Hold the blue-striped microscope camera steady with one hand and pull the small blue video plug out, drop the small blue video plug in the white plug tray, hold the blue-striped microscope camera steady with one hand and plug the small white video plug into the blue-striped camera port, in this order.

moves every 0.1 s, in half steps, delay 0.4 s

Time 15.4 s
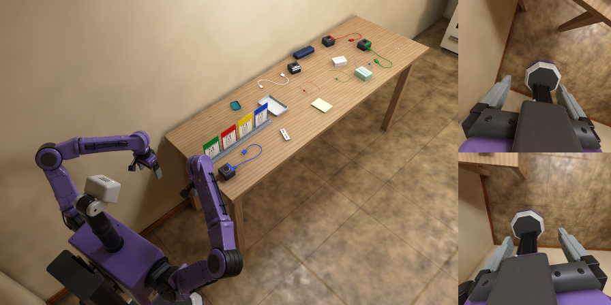C551 R463804441500600500583500444094e484769362 L393829495500600500583500444094e316758466

hold
R500496500 L500496500
R500488500e500488500 L500488500e500488500
R500476500e500474500 L500476500e500474500
R500462500e502460500 L500462500e500460500
R500450500e500452500 L500450500e500454500
R500440500e496446500 L500440500e500450496
R500440500e496446500 L500440500e500450496
R498444500e498450500 L498446500e500450498
R498448500e500452500 L500450500e500450500
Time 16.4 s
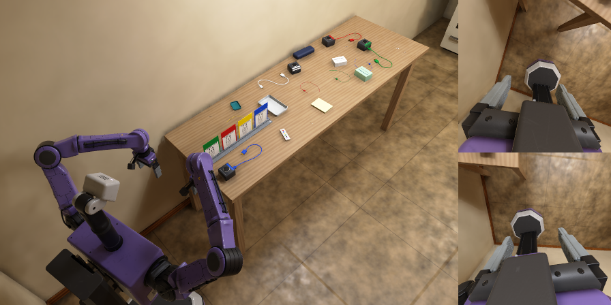C551 R463799441500600500583500444094e484763362 L393824495500600500583500444094e316752466

R500454500e502452500 L500454500e500452500
R500454500e500452498 L500452500e500452500
R500452498e500452498 L500452498e500452500
R500452498e500452500 L500452498e500452500
R500452500e500452500 L500452500e500452500
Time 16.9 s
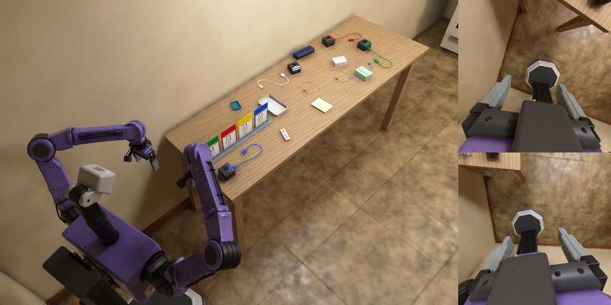C551 R463786441500600500583500444094e484751363 L393811495500600500583500444094e316741465

R500454500e500452500 L500452500e500452500
R500452500e500452500 L500452500e500452500
R500452500e500452500 L500452500e500452500
R500452500e500452500 L500452500e500452500
R500454500e502452500 L500454500e500452502
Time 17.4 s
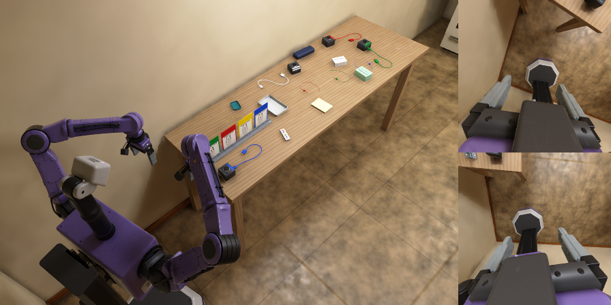C551 R463775441500600500583500444094e484740362 L393800495500600500583500444094e316730465

R500452500e502452500 L500454500e500450502
R500456500e504452500 L500458500e500450502
R500464500e504456500 L500464500e500454504
R500478500e504470500 L500478500e500468504
R500490500
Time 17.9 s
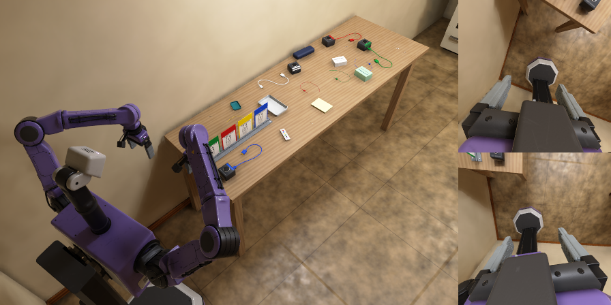C551 R463764441500600500583500444094e484729362 L393789495500600500583500444094e316718466

hold
L500498500
hold
hold
hold
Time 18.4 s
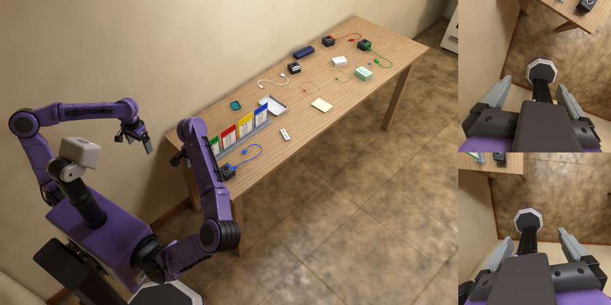C551 R463758441500600500583500444094e484723362 L393783495500600500583500444094e316712466

B501500499
B503500494
B508500486
B513500476
B518499468
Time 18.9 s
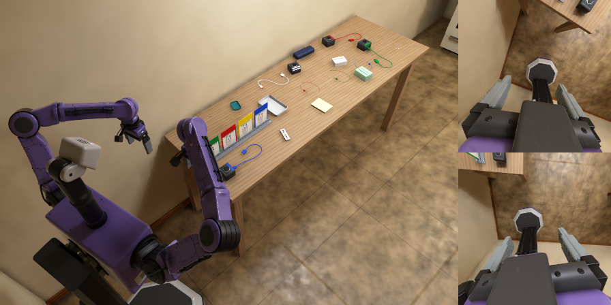C551 R463758441500600500583500444094e484723362 L393783495500600500583500444094e316712466

R506502502 B523499459
B527499452
L504500500 B531499446
R502500498 B535498439
B538498432
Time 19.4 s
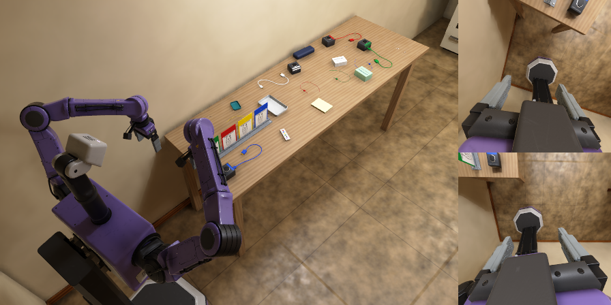C551 R472758438500600500577500437094e486723358 L407783499500600500577500437094e328712477

B541497427
L504500498 B544497423
B546496419
R502500498 B547496417
B548496415
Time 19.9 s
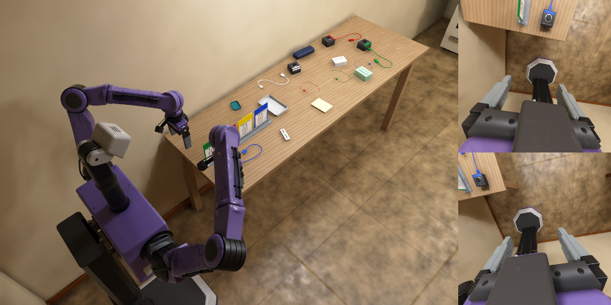C551 R493758429500600500561500421094e489723347 L444783502500600500561500421094e362712499

B549496415
B549496414
B549496415
B548496416
B546496418
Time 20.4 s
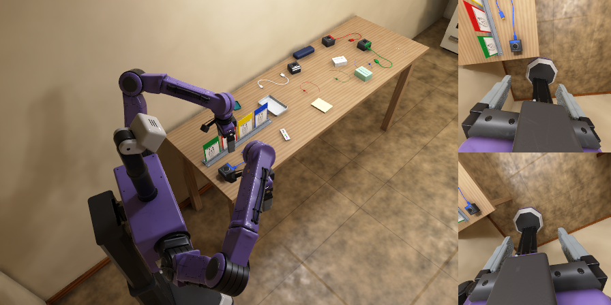C551 R518758409500600500535500406094e489723332 L492783494500600500535500406094e413712515

B544496422
B542497428
B539497433
B536497438
B532498443
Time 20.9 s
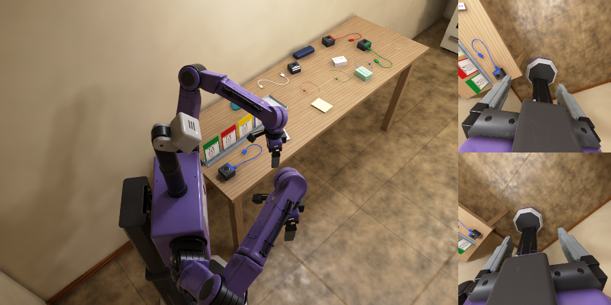C551 R535758382500600500505500400094e485723318 L536783471500600500505500400094e467712515

B528498452
B524498459
R496498502 L496498502 B520499466
R498498504 B515499475
L498500504 B509499482
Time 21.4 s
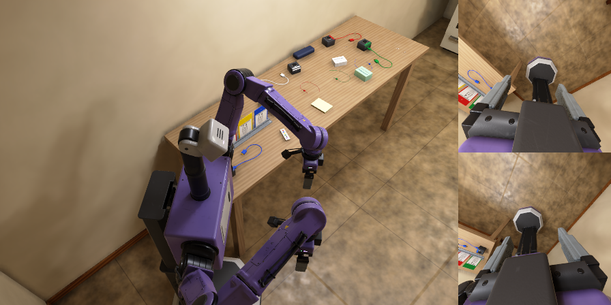C551 R542758360500600500483500401094e479723309 L563783447500600500483500401094e505712505

L498500506 B504499490
B503499498
B505499505
B510499512
B516499521
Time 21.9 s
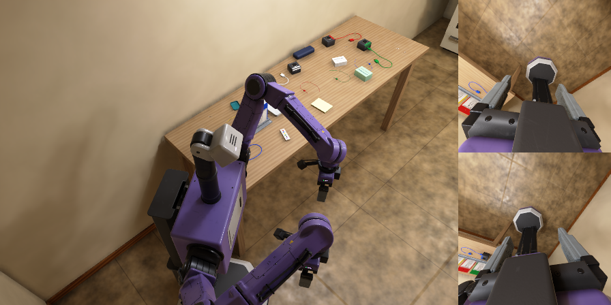C551 R544758352500600500475500403094e477723306 L572783436500600500475500403094e518712499

R510502501 B522500530
L506502500 B526500540
B531501547
L500500504 B536501554
B541502561
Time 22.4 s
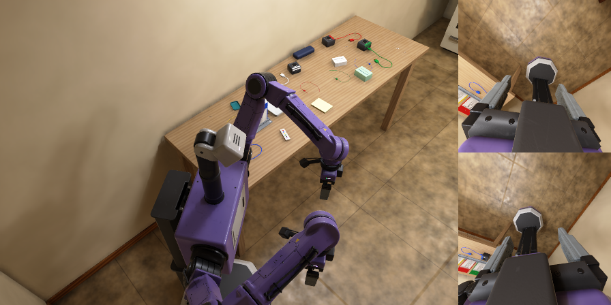C551 R552758354500600500479500402094e488723305 L576783440500600500479500402094e521712501

B544503567
L504502502 B548504572
R504502504 B552504574
L500500504 B556505577
B559505581
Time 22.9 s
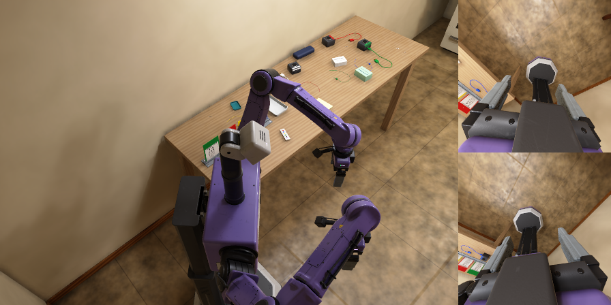C551 R581758368500600500497500400094e526723308 L589783456500600500497500400094e524712506

B561506584
B563506585
B565507587
B567507587
B568507587
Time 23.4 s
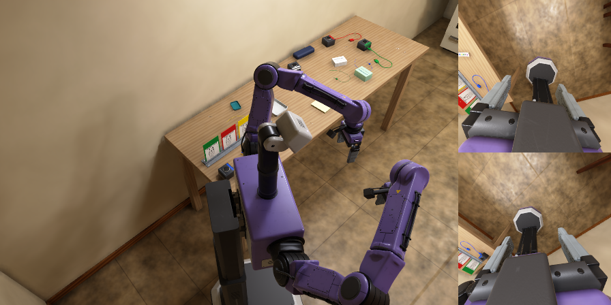C551 R619758399500600500524500403094e582723326 L603783486500600500524500403094e526712516

B568506586
B568506586
B568507587
B568507587
B566506584
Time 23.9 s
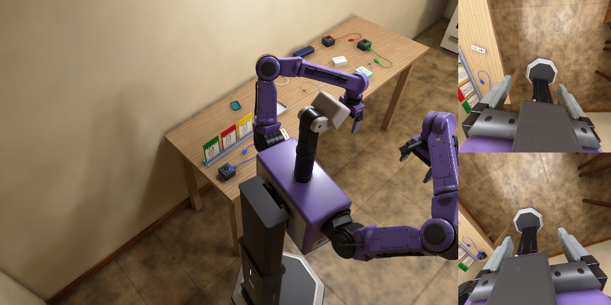C551 R654758451500600500556500417094e639723366 L608783528500600500556500417094e526712529

B564506580
B563506580
B561505577
B558505573
B554505570
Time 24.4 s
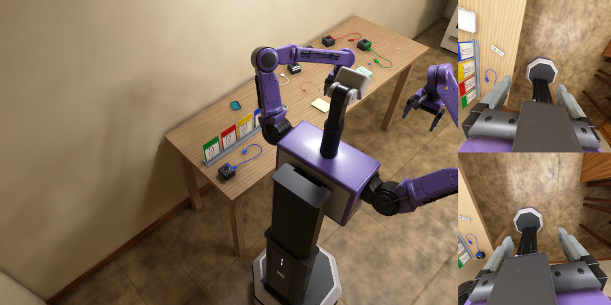C551 R667758502500600500577500436094e680723421 L602783562500600500577500436094e522712540

B551504565
B547504558
B544503553
B539503548
R500498496 B535502541
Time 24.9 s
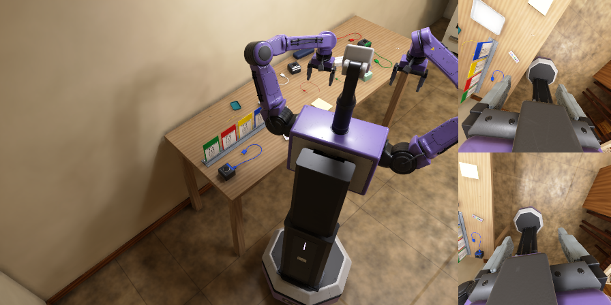C551 R666758551500600500591500459094e701723477 L587783591500600500591500460094e516712549

B530502535
L500498496 B526502527
B520501521
B515501514
R502500494 L502498498 B510501509
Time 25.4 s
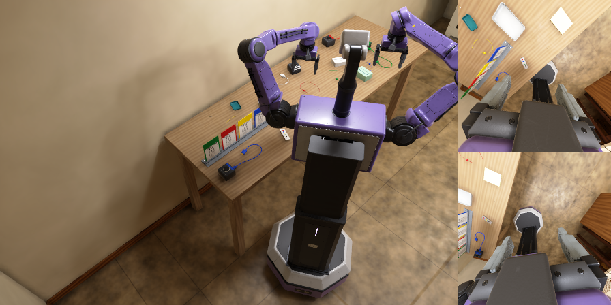C551 R658758583500600500597500477094e706723517 L573783608500600500597500477094e511712553

L502498496 B505501505
B501501503
B499501509
B500501518
B500501526
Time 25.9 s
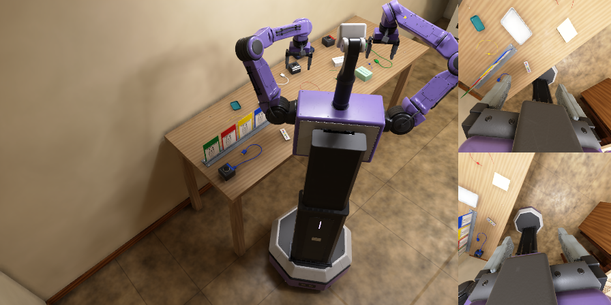C551 R655758593500600500598500482094e706723530 L569783614500600500598500483094e510712556

R496500504 B500501532
B500501537
L498500500 B500501544
B499501549
B499501556
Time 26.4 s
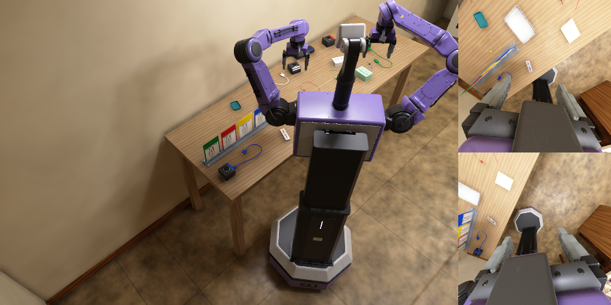C551 R649758596500600500599500488094e705723536 L562783612500600500599500489094e507712551

L498500498 B500501562
B500501567
R496500502 B499501570
B499501574
B499501579
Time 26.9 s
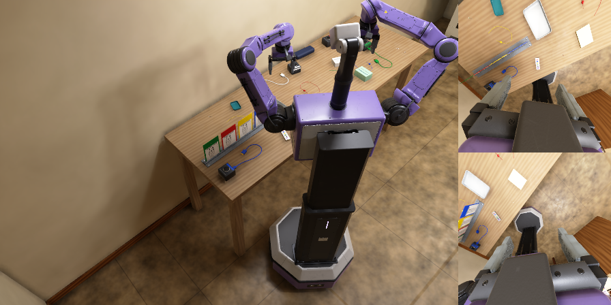C551 R632758605500600500600500507094e697723556 L543783604500600500600500507094e500712534

B499501582
L498500498 B499501585
B499501587
B498501588
B498501588
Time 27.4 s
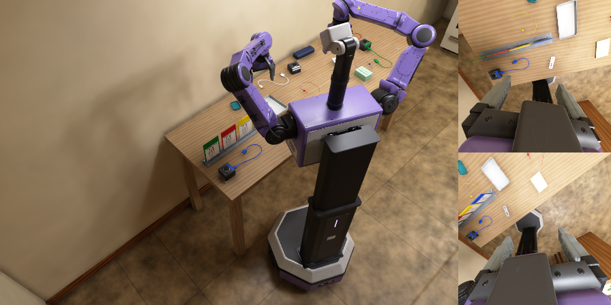C551 R603758611500600500594500534094e679723582 L518783586500600500594500534094e496712507

B498502589
B499502589
B499502588
B499502586
B498502584
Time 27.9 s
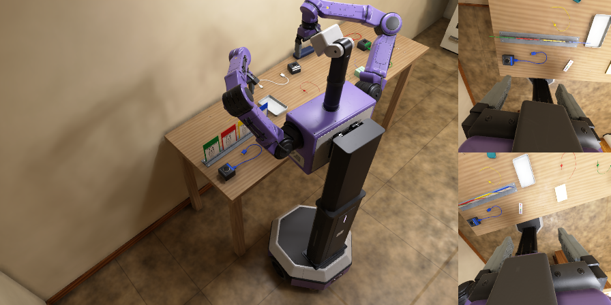C551 R570758608500600500579500561094e651723604 L496783558500600500579500561094e500712476

B498502581
B499502578
L502498500 B499502574
B499502569
R500500502 B499502564
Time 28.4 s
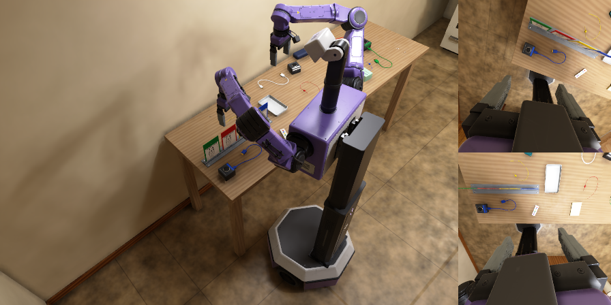C551 R539758596500600500557500582094e618723617 L485783526500600500557500582094e513712448

B499502559
B499502553
B500502547
B500502541
R500500502 L500500502 B500502533
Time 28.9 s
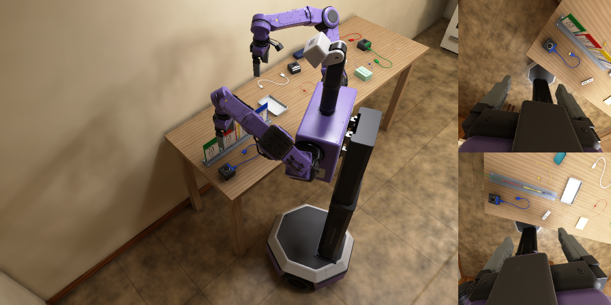C551 R519758580500600500535500594094e591723619 L483783499500600500535500594094e530712430

B499502526
B500502520
L502500502 B500502513
R502500502 L500500502
hold
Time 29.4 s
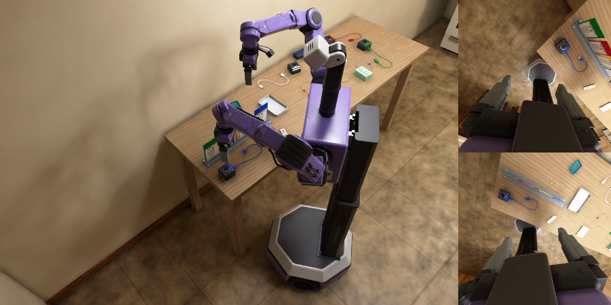C551 R510758568500600500522500598094e575723617 L485783483500600500522500598094e541712422

hold
hold
hold
hold
hold
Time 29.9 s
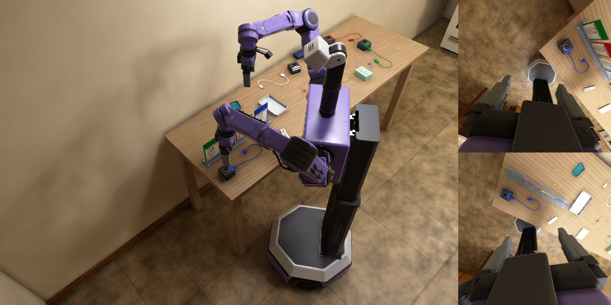C551 R509758567500600500520500598094e573723617 L486783481500600500519500598094e543712421

hold
hold
B500500500
R498500500500500502500
R492502502502500504500
R482506503505498510500
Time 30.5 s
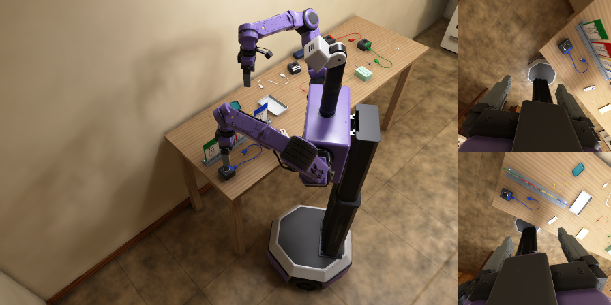C551 R509758567500600500520500598094e573723617 L486783481500600500519500598094e543712421

R468510506509496517500
R456512506511494523500
R446510507513494529500
R436508505514492537500
R426504502516490543500
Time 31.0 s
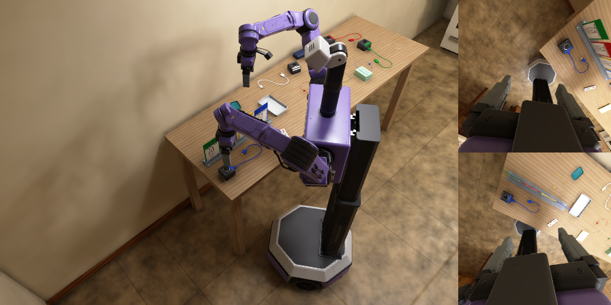C551 R506759567495600503518498598094e573723617 L486783481500600500519500598094e543712421

R416500498515488549500
R408494491515484553500
R405488485513482559500
R403482479511480563500
R408478469506478566500e492510508
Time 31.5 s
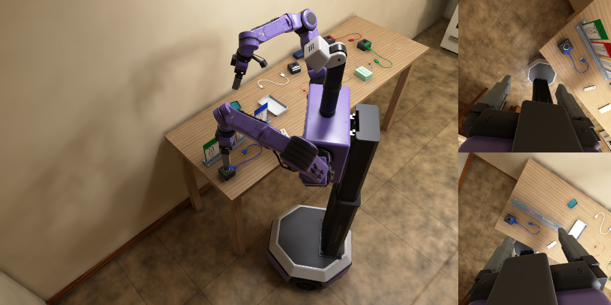C551 R491760568467593513514491599094e571723617 L486783481500600500519500598094e543712421

R414474453503472566500e494510506
R427474436499464564500e494510508
R444476415495456562500e491514510
R468482392491446556500e491514512
R497494372489434548500e491516512
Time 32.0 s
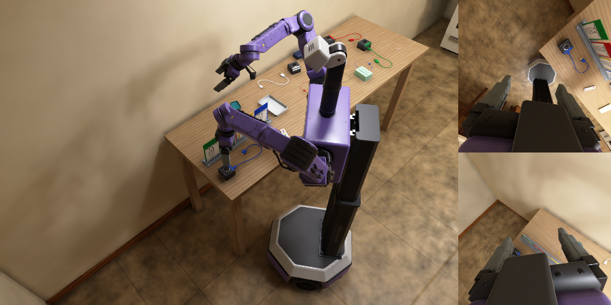C551 R469757563426566511503487599094e568725618 L486783481500600500520500598094e543712421

R532510357488424537500e491518512
R566526349489416527500e491520514
R594540349487412513500e487520511
R614544358486412499500e483520509
R621546378485416483500e480520505
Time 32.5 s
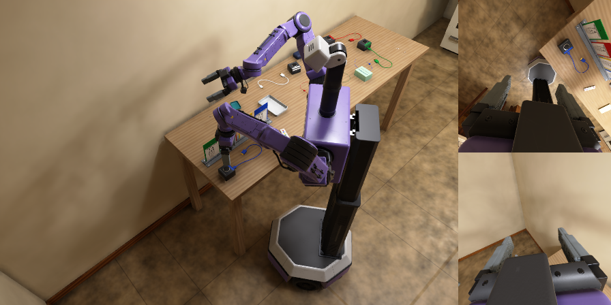C551 R463754538409530471465487593094e565728619 L486783481500600500519500598094e543712421

R617546404488424469500e476520503
R608550432496434460500e474518501
R597556455506444454500e472518499
R587566479519454451500e472518497
R576576500529462451500e472520497
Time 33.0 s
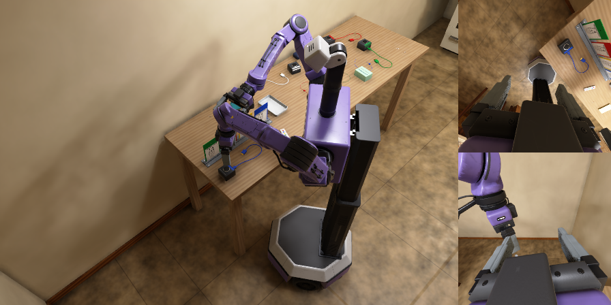C551 R486763508447525419416499554094e562732620 L486783481500600500519500598094e543712421

R563584519539472452500e472518497
R550590535546480456500e472518495
R535590550554490461500e474518495
R521588561558500467500e476518495
R506582572560508473500e478516495
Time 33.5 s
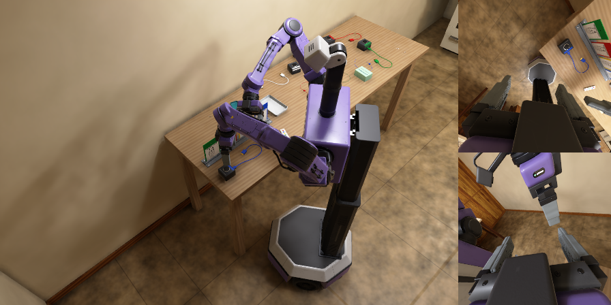C551 R506779503491548413407527525094e556736620 L486783481500600500519500598094e543712421

R496574578559514481500e480514495
R486564579557518487500e482514495
R476554579554522493500e482512493
R470546577552526497500e482512493
R466536572548526503500e484510493
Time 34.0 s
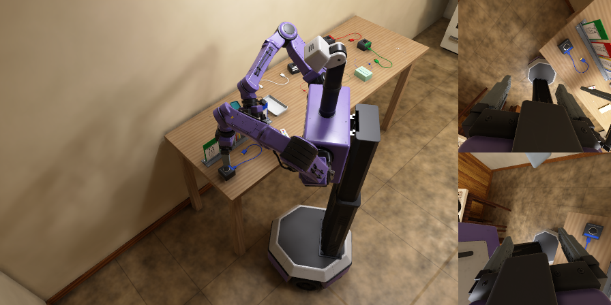C551 R510798517508580441416537539094e551740619 L486783481500600500519500598094e543712421

R466528566542526506500e486510495
R467520560536524508500e490508495
R469514552530522508500e490508497
R472510545526518507500e492504496
R478506533520514507500e494504498
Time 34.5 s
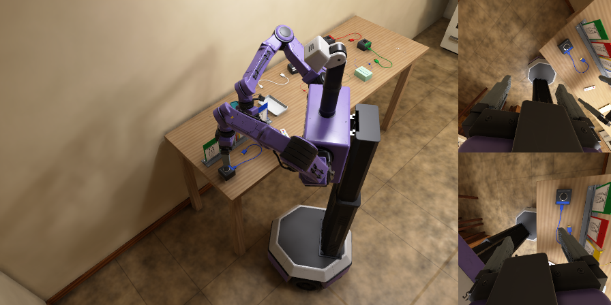C551 R504808533502597474426519565094e547743618 L486783481500600500519500598094e543712421

R485504523514510507500e496504498
R489500513508508504500e498502500
R496500508504504502500e498502500
hold
hold
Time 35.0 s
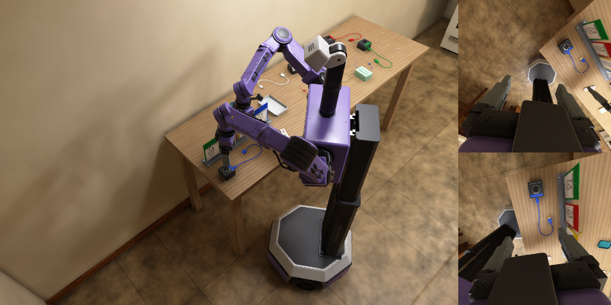C551 R498811543494600493436502576094e545745618 L486783481500600500519500598094e543712421

hold
R498506500500500500497 L494510506502512502500e483512489
R498514498500500500491 L487522511502526506500e463528476
R496524498 L477538521503546510500e434552460
R494532496500500500491 L466550528505560512500e420570454
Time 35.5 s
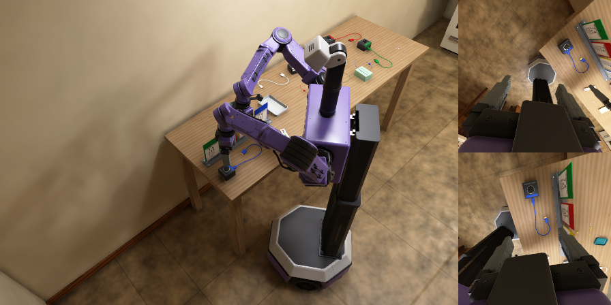C551 R498811544493600494437500578094e545745618 L486783481500600500519500598094e543712421

R492540496 L460560534509572515500e420576460
R492548494500500500489 L458566538513580517500e429572472
R492556494 L460568542515584517500e439568481
R492562494500500500491 L462568544515584515500e443568485
R490566491 L462568544517584511500e444572491
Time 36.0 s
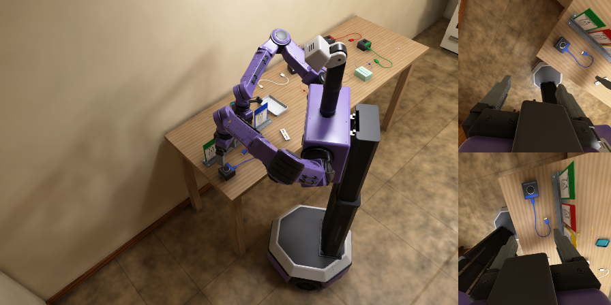C551 R497817543493600495437500578076e543747617 L481792486494600504553500585094e529723414

R489568489500500500493 L460568542520584509500e448574495
R489570489 L462568542520584507500e450576501
R489570489500500500496 L464568540522584505500e449578509
R489568489 L468568540522584501500e449580519
R487568489 L470568540522584499500e448580531
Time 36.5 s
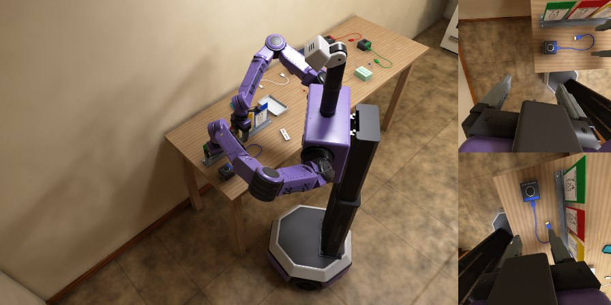C551 R495831541494600495437500578049e538754615 L472807496493597522594499533094e515739411

R487568489 L470568540520584497500e450580545
R485568489 L470570540520582495500
R487568489 L478584543519580491500
R487562489500500502497 L488600545517576491500
R487556489 L509620549510558493500
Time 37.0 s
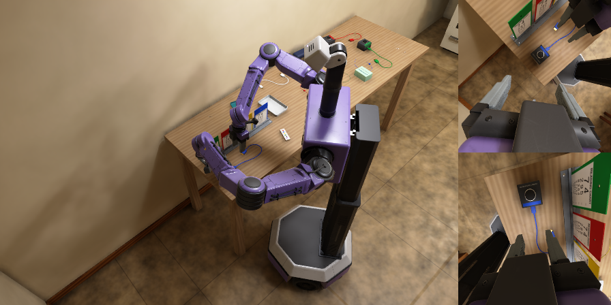C551 R492847539494600495437500578045e532762611 L464823505513593536595499467094e503757417

R488548491e489534485 L526630547506538494500e484584571
R492540492 L538626542504518498500
R494530494 L540612536
R494522496 L533586528
R496516496 L525560519500500502500
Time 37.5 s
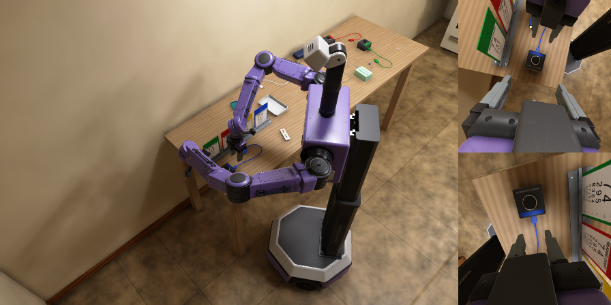C551 R488861536494600495437500578042e528769606 L463846515538587532566499425094e495776436

L511532511
hold
R500500500
hold
hold
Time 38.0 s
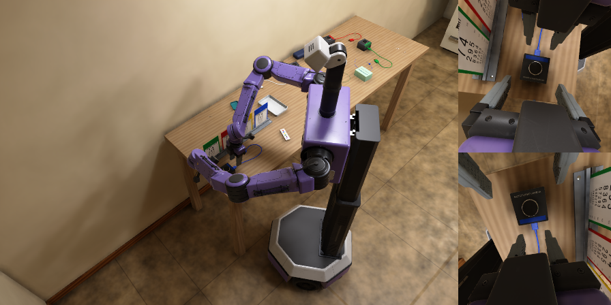C551 R487866535493600495437500578042e526773604 L469865521539587532563500422094e495785441

R498514500500500500497 L506512506
R496530498498500500494 L511524513
R494544498 L517536517
R494546496e495536488 L517538517
R492544498500500500500 L515536515
R494538496 L515530513
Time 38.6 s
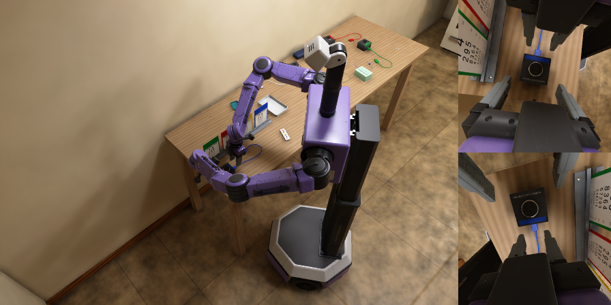C551 R487869535493600495437500578036e526774603 L470867522539587532563500422094e495786442

R496524498 L510520509
R500510498500500500497
hold
L500500500500502500486
hold
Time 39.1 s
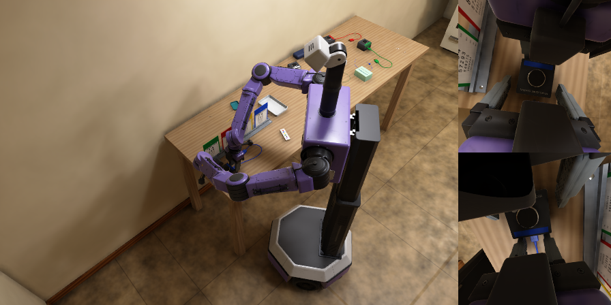C551 R485878534494600494437500578036e525781601 L474875525539587532563500423094e495790446

hold
hold
R500500500500500500490 L502500500500498500460
L502500500500498500460
L500500498500500500490
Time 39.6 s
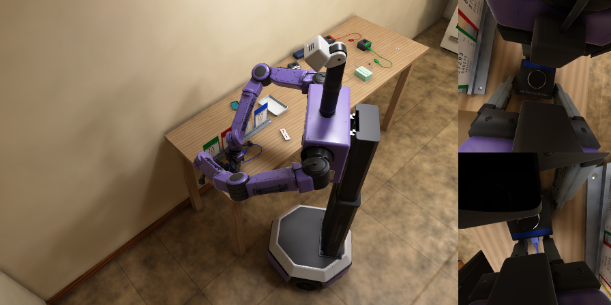C551 R485878534494600494437500578033e525781601 L474875525539587531563500422080e495790446

L500500500500500500490
R500498500500500500477 L500500500500500500490
L500502500
hold
hold
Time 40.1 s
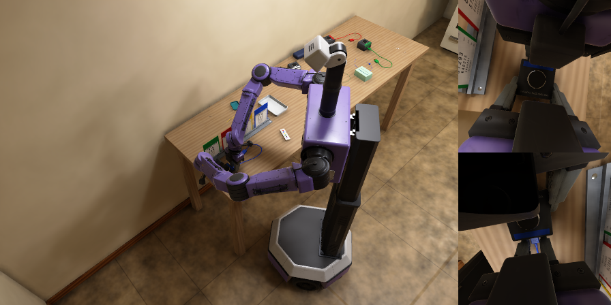C551 R485878534494600494437500578023e525781601 L474875525539587531563500422065e495790446

L500504500
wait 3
R504498502
R508498506 L498504498
R511498511
R515498513502500498500 L494504494
R519498515 Le500506496
R521500517
